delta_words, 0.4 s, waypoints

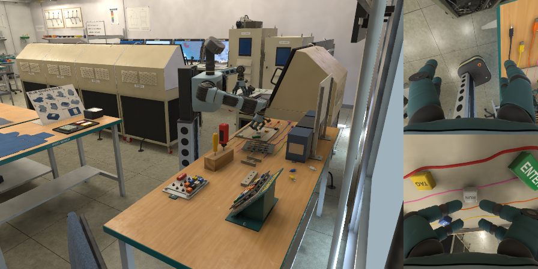R 388 679 1905, -16 98 14, -69 0 -72, 23, tips 19 -20 109, 19 20 109, -19 20 109, -19 -20 109. L 318 507 2302, 0 100 0, 71 0 -71, 112, tips 19 66 131, 19 -66 131, -19 -66 131, -19 66 131. Base. Camera 703, 0 35 94, 100 1 0

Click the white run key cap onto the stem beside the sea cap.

R down 11 tipaway 0 close 13t500507500i500493500m500494500r500506500 L right 0 B500500500
